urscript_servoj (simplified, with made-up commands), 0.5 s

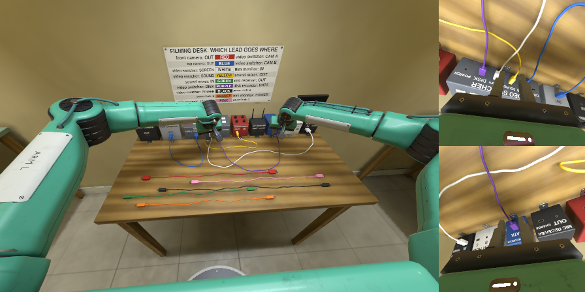R joints 94 50 -104 89 70 -66 61, 729 -355 80, 41 -12 -91, 27 96 -1, 27. L joints 95 11 -106 78 -108 73 -94, 728 11 83, 41 10 -91, -24 97 -1, 28. Torso joints 586. Base. Head -4 43. Camera 139 -7 562, 73 -5 -69, -7 -100 0
right: servoj([1.6407, 0.8666, -1.8123, 1.5564, 1.2237, -1.1497, 1.0708])
right: rq_move(193)
left: servoj([1.6617, 0.1993, -1.8470, 1.3587, -1.8798, 1.2697, -1.6409])
left: rq_move(191)
set_torso([0.586])
set_base([0.000, 0.000, 0.0000])
set_head([-0.0704, 0.7508])

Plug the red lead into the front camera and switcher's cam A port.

right: servoj([1.6752, 0.8460, -1.8602, 1.7227, 1.1564, -1.3538, 1.6194])
left: servoj([1.6954, 0.3600, -1.8819, 1.5938, -1.8829, 1.4231, -1.2449])
set_torso([0.585])
